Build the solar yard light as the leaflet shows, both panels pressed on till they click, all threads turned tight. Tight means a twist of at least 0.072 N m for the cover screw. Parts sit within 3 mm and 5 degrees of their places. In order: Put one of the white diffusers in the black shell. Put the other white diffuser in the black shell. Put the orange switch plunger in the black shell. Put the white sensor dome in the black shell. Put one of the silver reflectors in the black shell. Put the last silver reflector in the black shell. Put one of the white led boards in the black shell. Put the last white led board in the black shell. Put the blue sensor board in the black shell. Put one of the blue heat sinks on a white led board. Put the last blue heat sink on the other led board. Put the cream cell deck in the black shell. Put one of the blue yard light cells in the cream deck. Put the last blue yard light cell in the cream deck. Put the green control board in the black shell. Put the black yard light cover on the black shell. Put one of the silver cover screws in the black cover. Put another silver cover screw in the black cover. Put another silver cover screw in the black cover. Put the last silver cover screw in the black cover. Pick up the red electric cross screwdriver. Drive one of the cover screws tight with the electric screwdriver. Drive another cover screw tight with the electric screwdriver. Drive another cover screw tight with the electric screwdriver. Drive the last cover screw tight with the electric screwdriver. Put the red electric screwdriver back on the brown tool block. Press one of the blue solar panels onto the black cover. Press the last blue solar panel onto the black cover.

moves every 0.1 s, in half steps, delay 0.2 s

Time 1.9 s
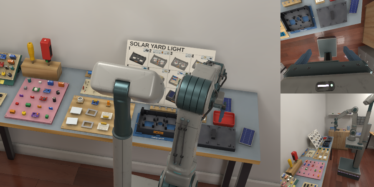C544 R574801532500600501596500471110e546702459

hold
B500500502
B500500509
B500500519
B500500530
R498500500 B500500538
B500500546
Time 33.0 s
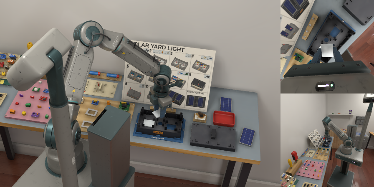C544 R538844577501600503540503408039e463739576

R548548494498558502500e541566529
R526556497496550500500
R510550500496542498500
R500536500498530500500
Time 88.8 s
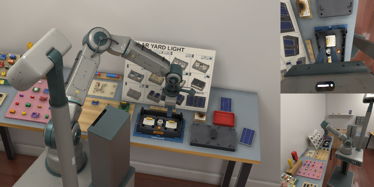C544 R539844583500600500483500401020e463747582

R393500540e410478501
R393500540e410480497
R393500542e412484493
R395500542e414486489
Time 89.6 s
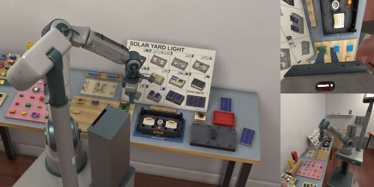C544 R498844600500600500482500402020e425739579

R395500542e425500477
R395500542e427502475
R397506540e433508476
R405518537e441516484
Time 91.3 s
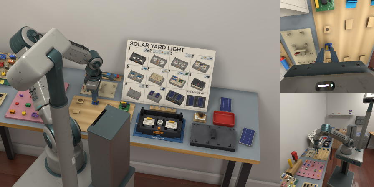C544 R459859615500600500480500402020e400748576

R500512500
hold
R500504500500500500480
hold
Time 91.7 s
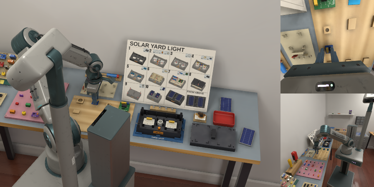C544 R459862615500600500480500402020e401749577

hold
hold
R500502502
R498486502
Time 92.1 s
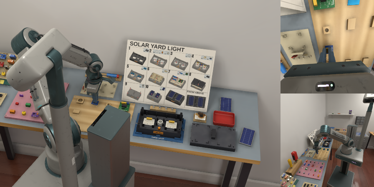C544 R459862615500600500480500402007e401749577

R500466500e493482484
R504434496e495468474
R516416491e501456468
R547426480e523458481
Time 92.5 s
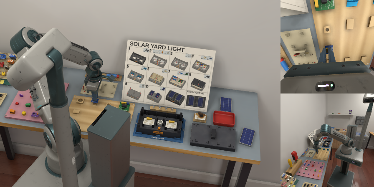C544 R459855615500600500480500402007e400745574

R579452467e546472500
R599478458e563484516
R605494456500498500500e571492524
R607500456500498500500e577498527
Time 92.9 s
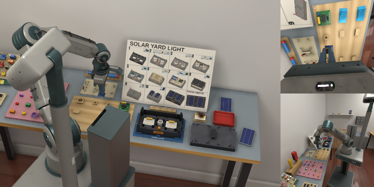C544 R476844608500600500481500402007e408738573

R607500456e579502525
R607500456e579504523
R604500454e581506521
R605500456500498500500e585510517
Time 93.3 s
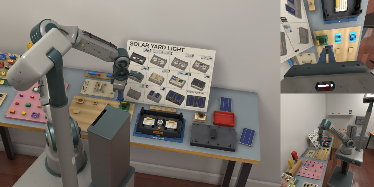C544 R498844599500600500481500402007e424738578

R607500456e587512513
R607500456e588514511
R605500456e588516509
R599512458e586522507
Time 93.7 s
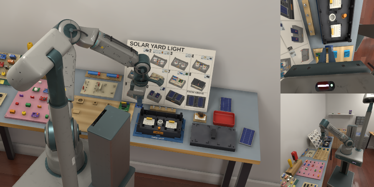C544 R518844590499600500482500402007e443741581

R589524463e580530505
R561540476
R532550487
R510546496500498498500
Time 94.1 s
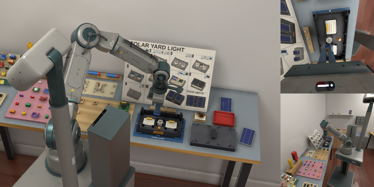C544 R536849583499600500482500402007e459747582

R502530498
R500514500
R500504500
hold
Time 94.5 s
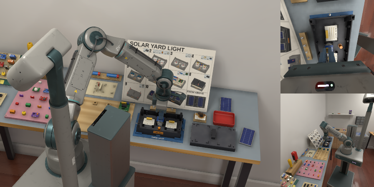C544 R537856582500600500483500401007e462750584

hold
R500502500
R502504500
R502508500
R502510500
R500512500
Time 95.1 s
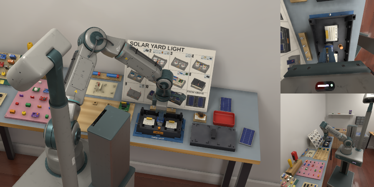C544 R537856582500600500483500401007e463751584

R500512500
R500512500
R500510498
R500506500
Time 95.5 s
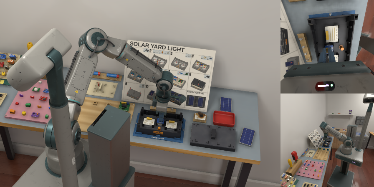C544 R537859582500600500483500401007e464752584

hold
hold
R500500500
hold
hold
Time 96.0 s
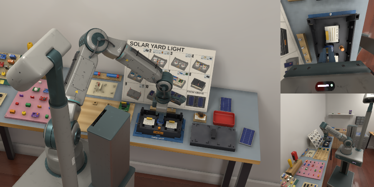C544 R537859582500600500483500401007e464752584

hold
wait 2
R500500498500500500510
R500500498500500500509
hold
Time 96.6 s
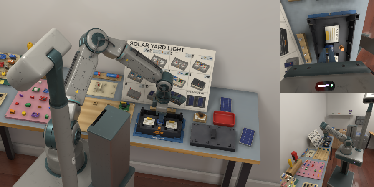C544 R537859582500600500483500401007e464752584

hold
R500494500
R500478500
R494456502
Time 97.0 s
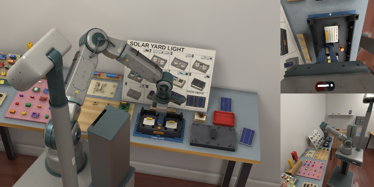C544 R538859582500600500483500401016e464752584

R484432503500498500500
R468428503500486500525
R446450508500464500500
R430476510500446500500
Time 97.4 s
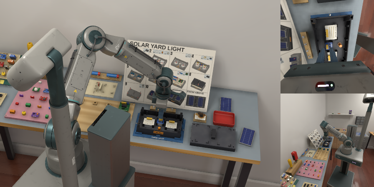C544 R535849583500600500485500401016e458744581

R424492513500438500500e447460478
R422498511500438500500
R422500511500438500500
R422500511500438500500
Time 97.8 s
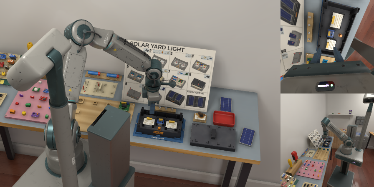C544 R521844585500600500523500403041e447734576

R422500511500438502500
R422502513500440502500
R424508513500440500500
R432522510500440500500
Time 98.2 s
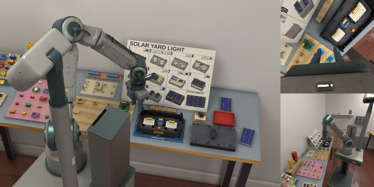C544 R505844587500600501563501422041e440727568

R448542506500442500500
R470552503500448500500e513512516
R488550502500458500500e519518521
R496540500500468500500e523516517
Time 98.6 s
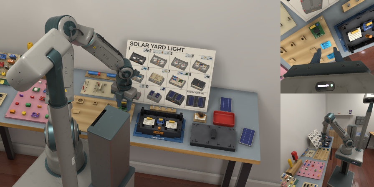C544 R492850589500600500589500455041e439725567

R500528500500478500500e520510509
R500516500500488500500
R500506500
hold
